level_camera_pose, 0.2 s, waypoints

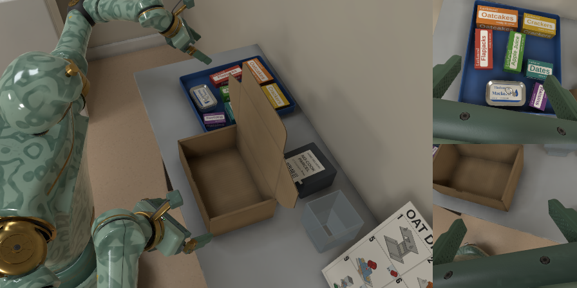R -62 760 394, 47 72 52, 74 0 -67, 110. L -45 797 1004, 64 74 20, 30 0 -95, 110. Base. Camera 1005, 0 79 62, 100 0 0
R484690348547572552574500433110 L489699501564574520530500405110 B500500500

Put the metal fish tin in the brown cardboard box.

R485690348 B501542450
